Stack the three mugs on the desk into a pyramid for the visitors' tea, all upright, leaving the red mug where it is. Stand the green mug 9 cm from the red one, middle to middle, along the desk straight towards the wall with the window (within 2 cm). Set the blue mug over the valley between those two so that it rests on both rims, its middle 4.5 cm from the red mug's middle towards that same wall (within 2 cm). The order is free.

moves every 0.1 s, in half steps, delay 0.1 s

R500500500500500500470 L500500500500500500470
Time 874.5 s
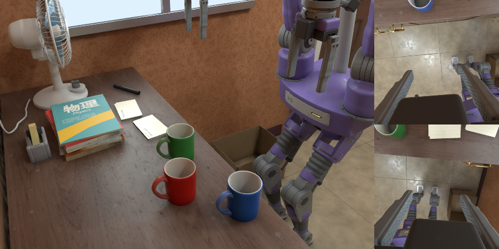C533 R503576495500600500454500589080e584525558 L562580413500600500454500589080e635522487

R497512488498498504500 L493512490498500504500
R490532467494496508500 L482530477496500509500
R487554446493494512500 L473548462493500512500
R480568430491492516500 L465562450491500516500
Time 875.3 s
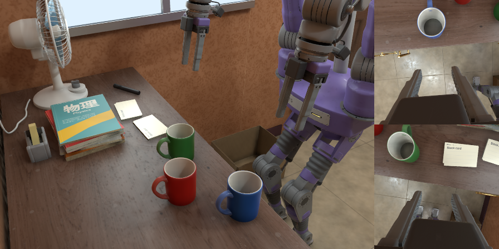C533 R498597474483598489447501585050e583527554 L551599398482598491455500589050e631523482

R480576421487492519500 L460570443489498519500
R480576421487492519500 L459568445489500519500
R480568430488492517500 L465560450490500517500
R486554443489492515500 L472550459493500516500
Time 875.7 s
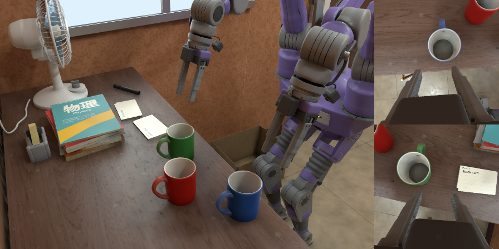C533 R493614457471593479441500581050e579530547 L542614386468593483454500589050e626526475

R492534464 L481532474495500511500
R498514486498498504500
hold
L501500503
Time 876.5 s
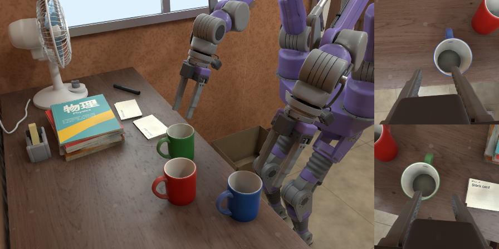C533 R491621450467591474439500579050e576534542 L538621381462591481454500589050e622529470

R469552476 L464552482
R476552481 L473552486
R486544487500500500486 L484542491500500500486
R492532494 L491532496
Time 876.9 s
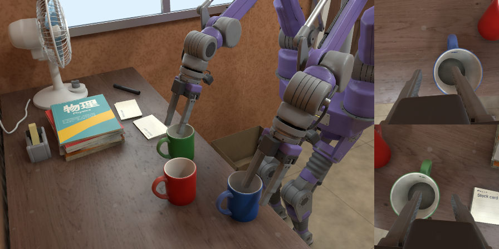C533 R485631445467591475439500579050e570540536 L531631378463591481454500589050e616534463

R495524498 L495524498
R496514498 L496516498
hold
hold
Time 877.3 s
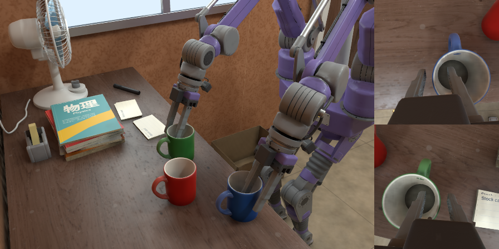C533 R484636445467591474439500579036e568543534 L530636377463591481454500589036e613536461

R502500501500500500464 L502498501500500500464
hold
L500500500
hold
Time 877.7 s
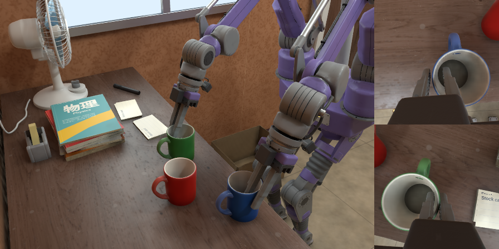C533 R484636445467591474439500579008e568543534 L530636377462591481454500589013e614536461

hold
hold
R500498500 L501498498
R500486500 L501486498
R500470500 L500470500
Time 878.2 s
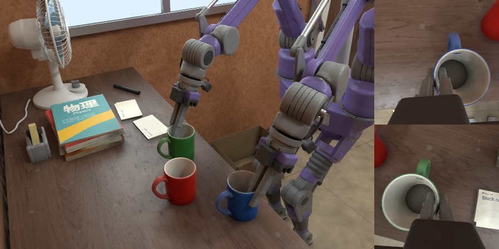C533 R484636445467591474439500579008e568543534 L530636377462591481454499589007e614536461

R500452500 L499454502
R502446501 L501446503
R502464501 L502464501
hold
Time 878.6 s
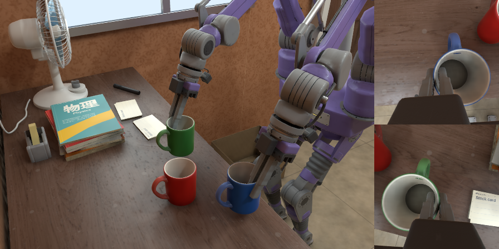C533 R484627445467591475439500579008e570540536 L530627377463591481454500589007e616534463

hold
hold
R488498477 L488476508
R475500452 L476454516
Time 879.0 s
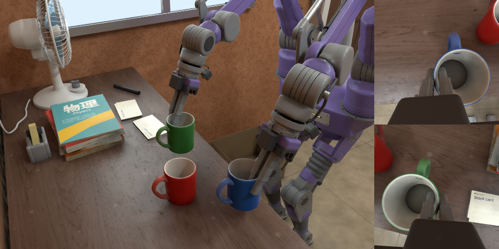C533 R484626445467591475439500579008e570540536 L530626377463591481454500589007e616534464

R464506432498500499500 L461438524
R461514424 L450432530
R470522439 L438434536
R480530461 L435442539
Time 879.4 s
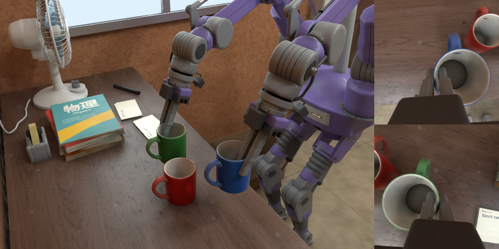C533 R477628431467591475439500579008e563552526 L522614382463591481454500589007e616533467

R488530477 L440458537
R494524489 L451474531
R497518492 L472488518
R498512495 L490496507
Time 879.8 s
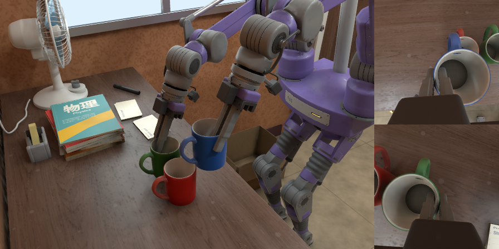C533 R474634425467591474439500579008e560561521 L509605389463591480454500589007e612534468

hold
hold
R500502500499500502527
hold
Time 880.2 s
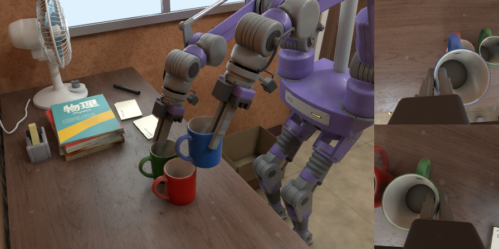C533 R473636425467591474439500579008e560562520 L508605390463591480454500589007e611534468

R500502500
hold
hold
hold
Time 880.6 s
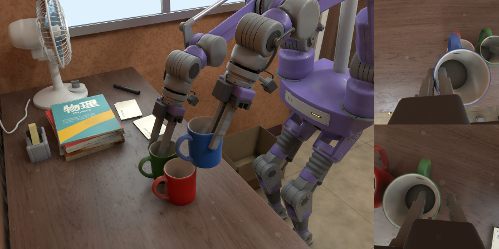C533 R473636425467591474439500579035e560562520 L508605390463591481454500589007e611534468

R502496501
R504484502
R505470504
R509452510
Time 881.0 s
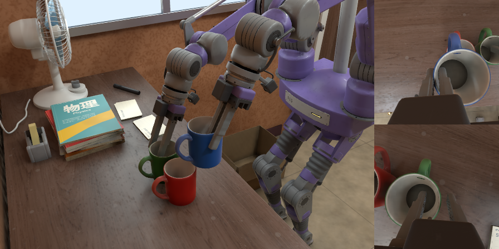C533 R474634425466590474439500579035e560561520 L508605390463591481454500589007e611534468

R512440516
R515440535
R518448558
R520458574
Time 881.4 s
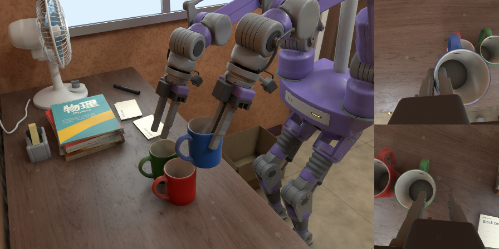C533 R476622431466590474439500579035e563553525 L508605390463591481454500589007e611534468

R519466581
R518470582
R519472581
R515476570
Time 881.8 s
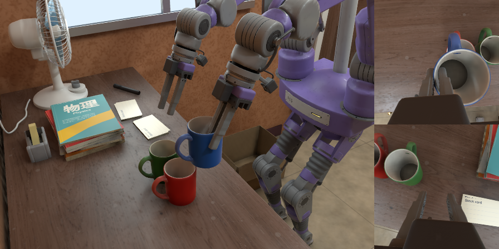C533 R481614448466590474439500579035e570539538 L508605390463591481454500589007e611534468

R512480553
R507490529
R502498510
R500500500
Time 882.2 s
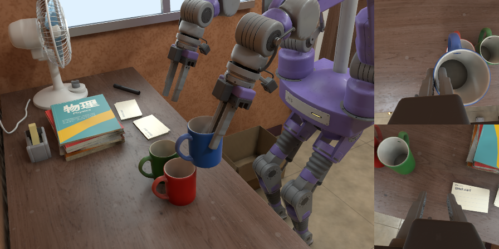C533 R483611457466590474439500579035e576532546 L508605390463591480454500589007e611534468

hold
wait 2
L483498510
L463498521
L443500530
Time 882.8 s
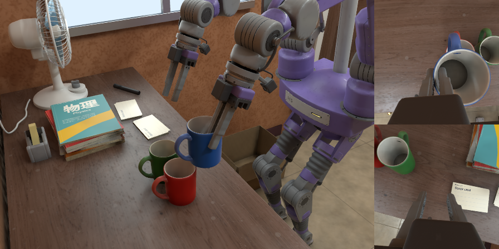C533 R483611457466590474439500579035e576532546 L507605391463591481454500589007e611535468

L433500532
L433504532
L443508530
L460516522
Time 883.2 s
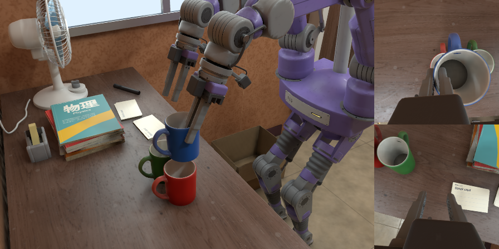C533 R483611457466590474439500579035e576532546 L494605397463591480454500589007e603540467

L476520514
L489520506
L497518503
L499514502
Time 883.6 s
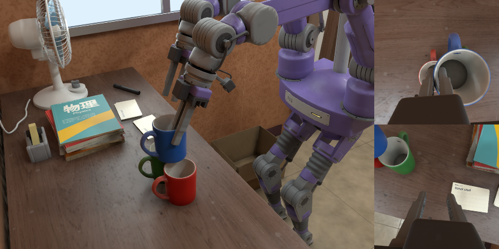C533 R483611457466590474439500579035e576532546 L487610400463591480454500589007e599543466

L500508500
L500504500
hold
hold
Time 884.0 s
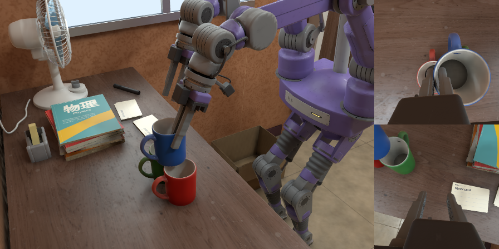C533 R483611457466590474439500579035e576532546 L487612400462591481454500589007e599543466

L500502500498500499528
hold
hold
hold
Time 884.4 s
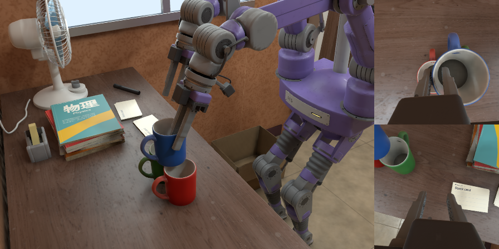C533 R483611457466590474439500579035e576532546 L487612400462591480454500589024e599543466

hold
hold
L502490501
L505476502
L511456505
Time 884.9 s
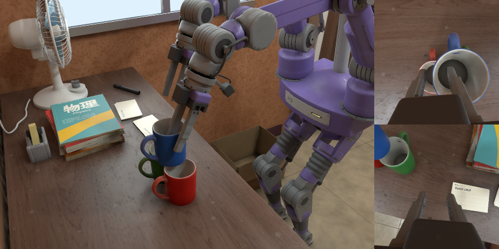C533 R483611457466590474439500579035e576532546 L487611400463591480454500589035e599543466

L517440505
L537440505
L566452505
L586466503
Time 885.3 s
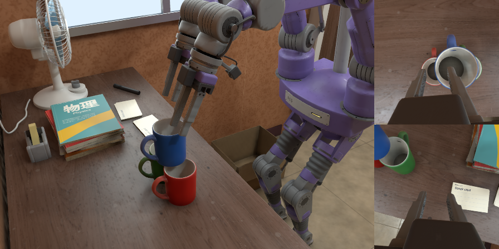C533 R483611457466590474439500579035e576532546 L492600402463591480454500589035e604539469

L596476501
L590484500
L574488500
L548492501
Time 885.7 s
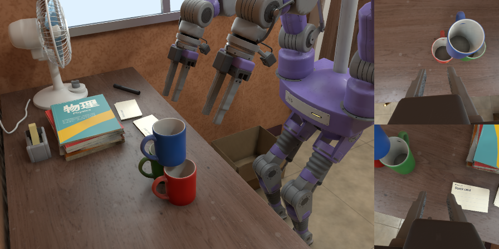C533 R483611457466590474439500579035e576532546 L511594402462590480454500589035e618529476

L522496501
hold
L498502499
hold
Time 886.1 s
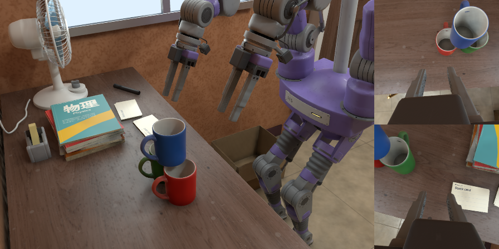C533 R483611457466590474439500579035e576532546 L518593402462590480454500589035e623526478

hold
hold
hold
hold
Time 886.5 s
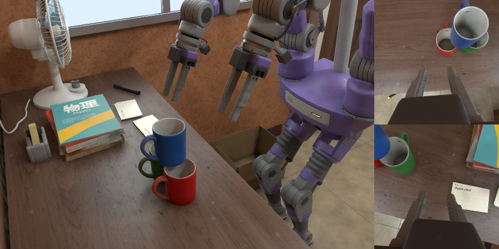C533 R483611457466590474439500579035e576532546 L517593402463591480454500589035e623526478

hold
hold
hold
hold
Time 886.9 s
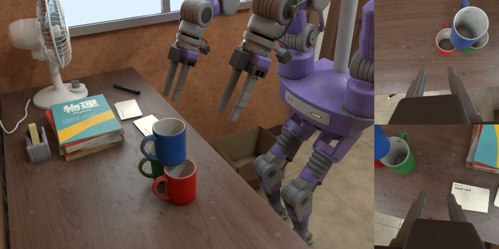C533 R483611457466590474439500579035e576532546 L517593402463591480454500589035e623526478

done
